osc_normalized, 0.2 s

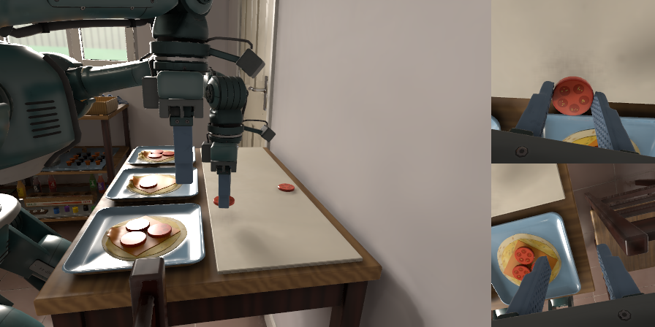R 388 -285 183, 0 0 -100, 0 -100 0, 51. L 462 -110 56, 0 0 -100, -17 -99 0, 42. Base. Camera 398 -662 310, 18 93 -31, 98 -18 3

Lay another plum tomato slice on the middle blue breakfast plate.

[0.000, 0.000, 0.000, 0.000, 0.000, 0.000, 0.07, 0.000, 0.000, 0.000, 0.000, 0.000, 0.000, 0.24, 0.000, 0.000, 0.000]
